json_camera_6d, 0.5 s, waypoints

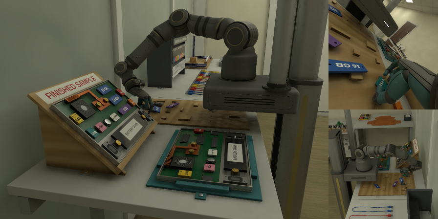R -71 17 1108, 15 98 11, 59 0 -81, 18, tips 13 18 91, 14 61 92, 5 36 62. Base. Camera 1124, -1 -95 -30
{"arm": {"position": [-0.071, 0.017, 1.108], "rotation": [0.796, -0.186, 0.576, 0.587, -0.001, -0.810], "gripper": 0.018, "thumb": [0.013, 0.018, 0.091], "index": [0.014, 0.061, 0.092], "middle": [0.005, 0.036, 0.062]}, "base": [0.000, 0.000, 0.000]}

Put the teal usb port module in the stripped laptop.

{"arm": {"position": [-0.071, 0.021, 1.108], "rotation": [0.795, -0.188, 0.577, 0.588, -0.001, -0.809], "gripper": 0.010, "thumb": [0.015, 0.023, 0.091], "index": [0.015, 0.055, 0.092], "middle": [0.005, 0.036, 0.062]}, "base": [0.000, 0.000, 0.000]}
